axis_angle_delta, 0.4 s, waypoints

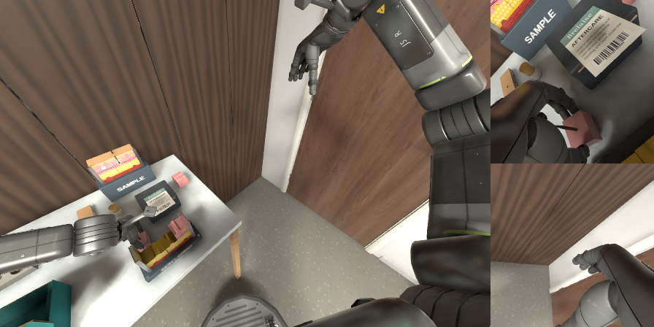R 524 -294 1283, 0 0 -100, 100 0 0, 96, tips 15 -12 123, 21 106 124, 4 106 125, -13 107 122, -28 104 102. L 381 266 879, -12 -4 -99, -92 -37 12, 42, tips 15 -19 124, 23 -75 125, 6 -76 125, -10 -40 66, -21 -39 60. Base. Camera 80 -20 1433, 71 -18 -68, -24 -97 0

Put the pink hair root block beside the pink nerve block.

right position: 0.0 0.0 0.0
left position: 0.0 0.0 -0.5; rotation: 0.07 -0.82 0.56 0.1; gripper: 2.3; thumb: 0.3 -3.6 -1.3; index: -0.1 1.7 -0.4; middle: 0.0 1.5 -0.5; ring: 0.0 0.0 -0.3; little: 0.0 0.0 -0.3
base: 0.0 0.0 0.0
